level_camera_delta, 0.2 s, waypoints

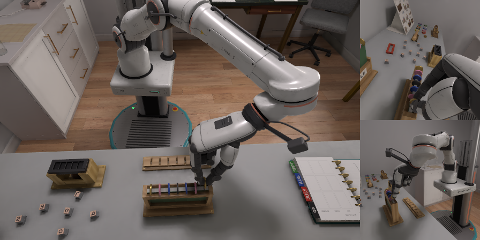R 65 491 203, -10 94 -33, -99 -6 11, 0, tips 21 56 176, 24 76 179, 9 63 89, -14 60 80, -31 60 73. Camera 657, 0 78 63, 100 0 0

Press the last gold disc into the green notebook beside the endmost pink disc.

R501506494499499500500t501509497i501490497m500500500r500501500l501499501
